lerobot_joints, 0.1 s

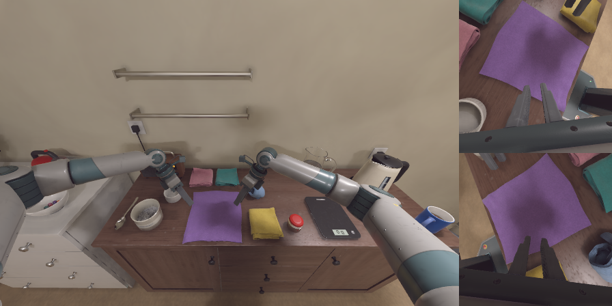R joints 64 29 -70 95 84 -79 7, 598 -41 209, -9 40 -91, 78 -54 -31, 22. L joints 81 46 -97 97 103 -63 -8, 597 188 209, -9 -40 -91, -78 -54 31, 22. Torso joints 752. Base. Head 0 35. Camera 145 1 802, 82 0 -58, 0 -100 0
{"right_j1.pos": 64.0, "right_j2.pos": 29.3, "right_j3.pos": -70.2, "right_j4.pos": 95.2, "right_j5.pos": 84.1, "right_j6.pos": -79.5, "right_j7.pos": 7.0, "right_grip.pos": 17, "left_j1.pos": 81.4, "left_j2.pos": 46.4, "left_j3.pos": -96.8, "left_j4.pos": 96.6, "left_j5.pos": 103.1, "left_j6.pos": -63.4, "left_j7.pos": -8.4, "left_grip.pos": 17, "t1.pos": 751.7, "forward.pos": 0.0, "left.pos": 0.0, "turn_left.pos": 0.0, "pan.pos": 0.0, "tilt.pos": 34.9}

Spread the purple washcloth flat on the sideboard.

{"right_j1.pos": 66.3, "right_j2.pos": 25.8, "right_j3.pos": -72.4, "right_j4.pos": 88.1, "right_j5.pos": 82.7, "right_j6.pos": -80.9, "right_j7.pos": -5.2, "right_grip.pos": 17, "left_j1.pos": 81.8, "left_j2.pos": 42.1, "left_j3.pos": -97.5, "left_j4.pos": 90.6, "left_j5.pos": 101.2, "left_j6.pos": -65.4, "left_j7.pos": -18.6, "left_grip.pos": 17, "t1.pos": 752.3, "forward.pos": 0.1, "left.pos": 0.0, "turn_left.pos": 0.0, "pan.pos": -0.1, "tilt.pos": 34.9}
